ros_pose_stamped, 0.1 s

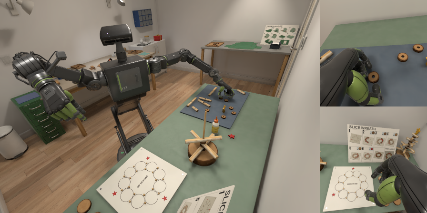R 520 -297 379, 1 43 -90, 100 0 1, 18, tips 15 23 124, 15 70 125, 6 43 75, -10 40 66, -21 39 60. L 365 641 32, 32 -33 -89, -71 -70 0, 24, tips 16 -20 106, 17 -74 107, 6 -43 75, -10 -40 66, -21 -39 60. Base. Camera 1044 -236 671, -76 35 -55, 47 88 -9
right_pose: {position: {x: 0.5196, y: -0.2971, z: 0.3789}, orientation: {x: -0.691, y: -0.689, z: -0.160, w: 0.150}}
right_gripper: {position: 0.0182}
right_thumb: {thumb_x: 0.0149, thumb_y: 0.0235, thumb_z: 0.1241}
right_index: {index_x: 0.0153, index_y: 0.0699, index_z: 0.1253}
right_middle: {middle_x: 0.0062, middle_y: 0.0435, middle_z: 0.0747}
right_ring: {ring_x: -0.0097, ring_y: 0.0401, ring_z: 0.0660}
right_little: {little_x: -0.0212, little_y: 0.0393, little_z: 0.0596}
left_pose: {position: {x: 0.3653, y: 0.6407, z: 0.0325}, orientation: {x: 0.897, y: -0.374, z: 0.217, w: 0.091}}
left_gripper: {position: 0.0240}
left_thumb: {thumb_x: 0.0164, thumb_y: -0.0195, thumb_z: 0.1061}
left_index: {index_x: 0.0166, index_y: -0.0738, index_z: 0.1075}
left_middle: {middle_x: 0.0064, middle_y: -0.0433, middle_z: 0.0745}
left_ring: {ring_x: -0.0098, ring_y: -0.0400, ring_z: 0.0661}
left_little: {little_x: -0.0214, little_y: -0.0390, little_z: 0.0598}
base: {forward: 0.0000, left: 0.0000, turn_left: 0.000}

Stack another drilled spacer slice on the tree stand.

right_pose: {position: {x: 0.5198, y: -0.2969, z: 0.3788}, orientation: {x: -0.691, y: -0.689, z: -0.160, w: 0.150}}
right_gripper: {position: 0.0179}
right_thumb: {thumb_x: 0.0148, thumb_y: 0.0237, thumb_z: 0.1244}
right_index: {index_x: 0.0151, index_y: 0.0701, index_z: 0.1253}
right_little: {little_x: -0.0210, little_y: 0.0393, little_z: 0.0597}
left_pose: {position: {x: 0.3662, y: 0.6421, z: 0.0299}, orientation: {x: 0.897, y: -0.374, z: 0.216, w: 0.091}}
left_gripper: {position: 0.0241}
left_thumb: {thumb_x: 0.0165, thumb_y: -0.0186, thumb_z: 0.1062}
left_index: {index_x: 0.0166, index_y: -0.0735, index_z: 0.1077}
left_middle: {middle_x: 0.0064, middle_y: -0.0437, middle_z: 0.0744}
left_ring: {ring_x: -0.0097, ring_y: -0.0404, ring_z: 0.0655}
left_little: {little_x: -0.0211, little_y: -0.0393, little_z: 0.0600}
base: {forward: -0.0001, left: 0.0002, turn_left: 0.000}
